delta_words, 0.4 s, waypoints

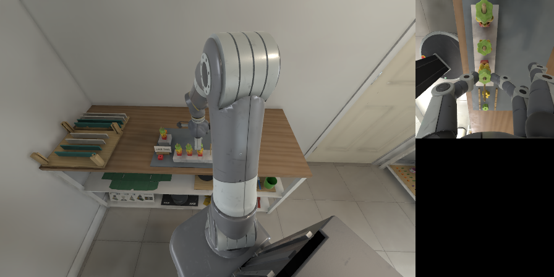R -43 646 525, 0 100 0, 8 0 100, 21, tips 0 -23 175, 30 100 175, 0 21 178, -30 95 176. Base. Head -33 49. Camera 789, 0 75 66, 100 0 0

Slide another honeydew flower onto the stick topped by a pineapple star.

R down 16 near 1 tipaway 0 close 15t500507497i500500500m500489496r500500500 B500500500 E500500
